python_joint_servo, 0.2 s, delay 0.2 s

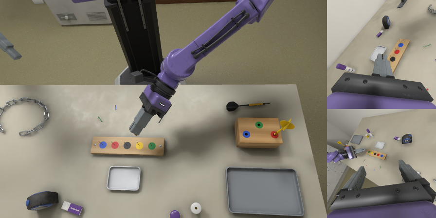R joints 139 109 59 135 79 73 -8, 439 -290 282, 59 50 -64, 42 -86 -29, 94. L joints 86 42 71 106 18 20 20, 580 7 114, 58 -67 -47, -77 -28 -57, 2. Torso joints 756. Camera 805 107 701, -42 -2 -91, 12 99 -8
right.servo_j([2.433, 1.896, 1.035, 2.364, 1.384, 1.283, -0.137])
right.gripper.move(0.094)
left.servo_j([1.506, 0.736, 1.246, 1.847, 0.308, 0.351, 0.353])
left.gripper.move(0.002)
torso.move(0.756)

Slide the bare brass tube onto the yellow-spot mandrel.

left.servo_j([1.197, 0.765, 1.535, 1.800, 0.204, 0.313, 0.585])
left.gripper.move(0.004)
